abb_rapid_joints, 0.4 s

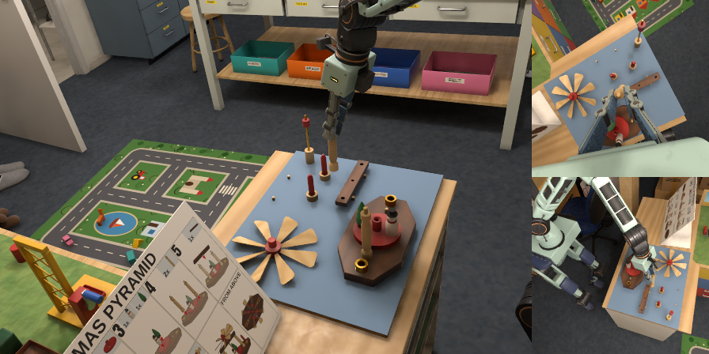R joints -40 45 -56 98 -128 -46 -29, 616 8 215, 28 -2 -96, -12 -99 -2, 18. Torso joints 338. Camera 165 797 788, 52 -61 -60, -82 -55 -14
MoveAbsJ [-40.2,44.9,-55.8,98.1,-128.0,-46.5,-28.7], vmax, fine, tool0;
g_MoveTo 17.7;
Set_torso [338.5];

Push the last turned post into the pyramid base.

MoveAbsJ [-50.2,35.1,-58.4,117.1,-128.7,-36.9,-32.9], vmax, fine, tool0;
g_MoveTo 0.5;
